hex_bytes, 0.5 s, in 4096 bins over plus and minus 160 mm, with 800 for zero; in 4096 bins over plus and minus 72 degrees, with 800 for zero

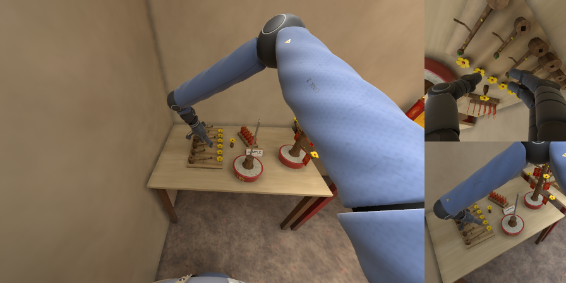R -35 603 681, 34 92 22, -58 2 82, 55, tips 0 -40 177, 15 38 178, -15 38 178. Base. Head 3 41. Camera 720, 0 66 75, 100 0 0

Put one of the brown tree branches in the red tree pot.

83AE138A08007FF7F0A3D800800800800800800800800800800800800800800
